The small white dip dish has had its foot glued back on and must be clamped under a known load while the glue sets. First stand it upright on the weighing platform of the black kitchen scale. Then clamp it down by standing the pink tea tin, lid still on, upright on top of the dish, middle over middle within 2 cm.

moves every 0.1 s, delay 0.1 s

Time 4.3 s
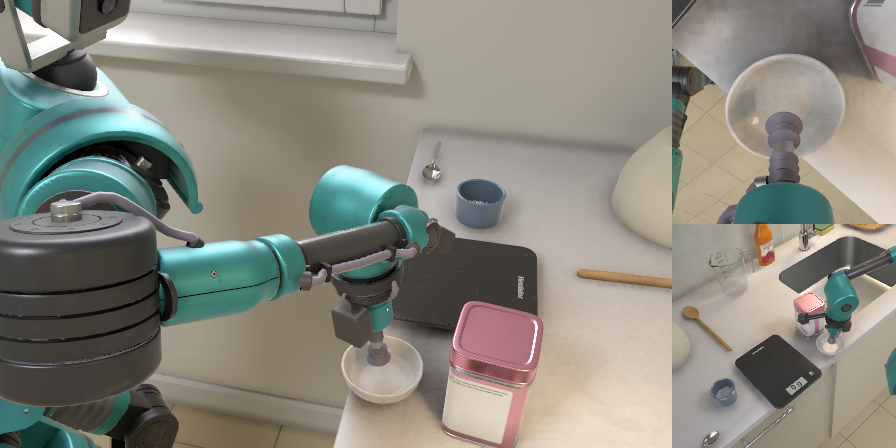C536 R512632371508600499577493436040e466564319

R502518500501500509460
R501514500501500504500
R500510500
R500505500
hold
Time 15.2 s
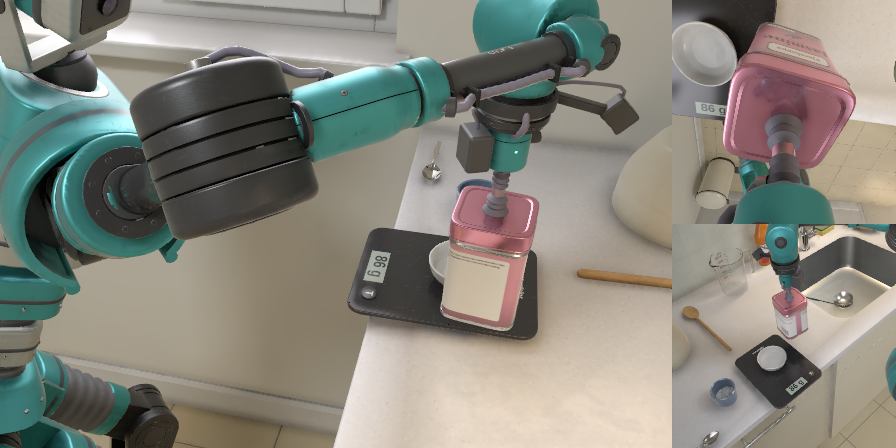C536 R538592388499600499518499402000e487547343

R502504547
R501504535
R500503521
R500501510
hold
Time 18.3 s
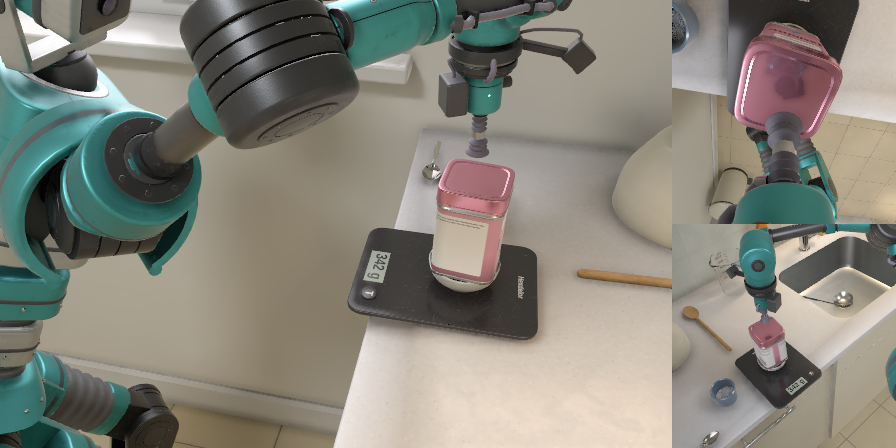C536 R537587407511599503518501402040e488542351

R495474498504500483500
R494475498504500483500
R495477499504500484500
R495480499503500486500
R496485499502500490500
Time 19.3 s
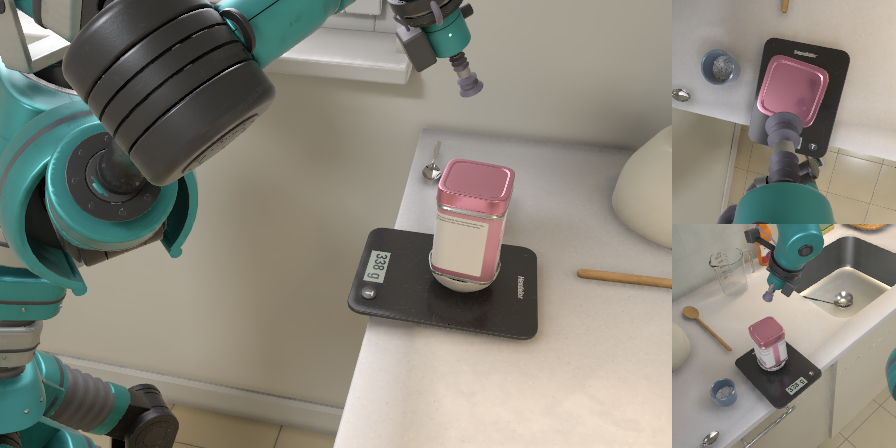C536 R534571406547588511519502402040e477541341

hold
hold
hold
hold
hold
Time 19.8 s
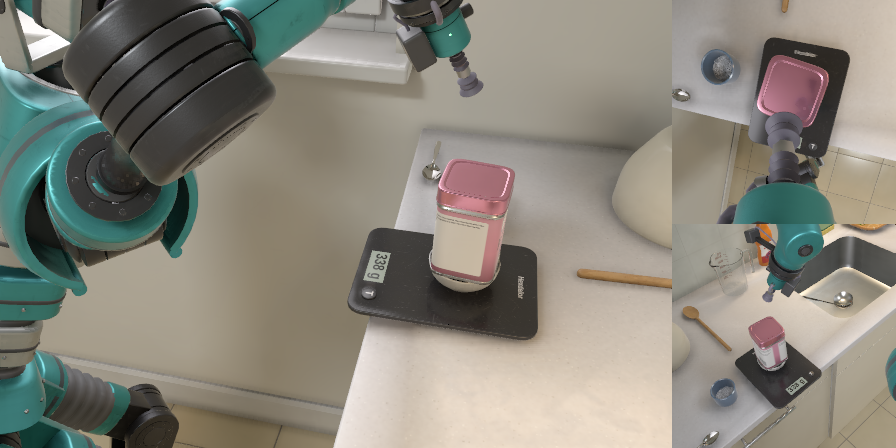C536 R534571406547588511519502402040e477541341

done
